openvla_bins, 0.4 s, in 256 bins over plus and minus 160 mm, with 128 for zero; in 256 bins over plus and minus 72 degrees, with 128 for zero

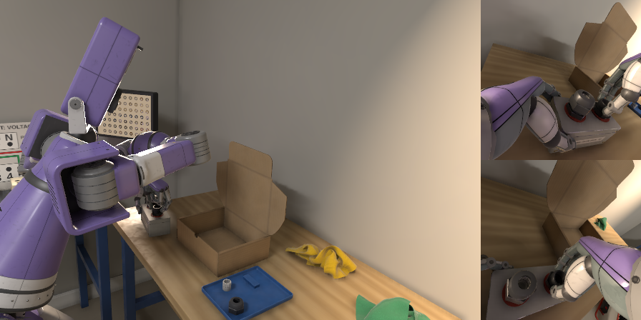R -293 166 1234, -7 96 29, 98 12 -18, 29, tips 15 24 124, 24 67 125, 6 69 125, -10 40 66. L -336 187 1323, 34 76 -56, -89 8 -44, 70, tips 15 -4 124, 24 -89 126, 6 -89 125, -10 -43 55. Base. Camera 626, 6 -96 -29

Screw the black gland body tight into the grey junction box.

128 128 128 132 73 111 68 128 124 128 128 128 128 128 124 129 128 128 128 128 128 128 128 128 128 148 128 128 128 128 128 128 128 128 128 128 128 128 128 128 128
